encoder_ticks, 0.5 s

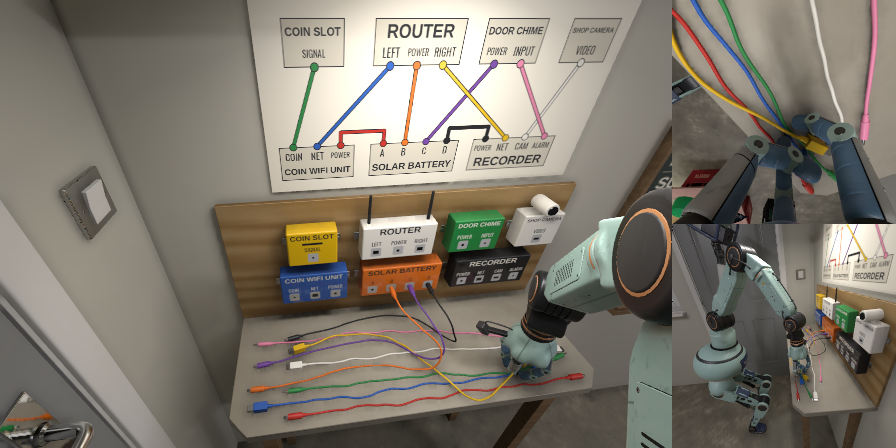R joints 30 26 108 7 33 24, 392 -246 776, 3 -4 -100, 51 -86 5, 28, tips 0 28 102, 17 9 147, -16 9 147. Torso joints 159. Base. Head -8 34. Camera 69 198 1428, 82 -11 -56, -13 -99 0
2386,2348,3279,2132,2428,2322,28,0,28,102,17,9,147,-16,9,147,159,0,0,2048,1962,2436

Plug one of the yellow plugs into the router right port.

2402,2375,3233,2135,2447,2304,28,0,28,102,17,9,147,-17,11,147,159,0,0,2048,1963,2437
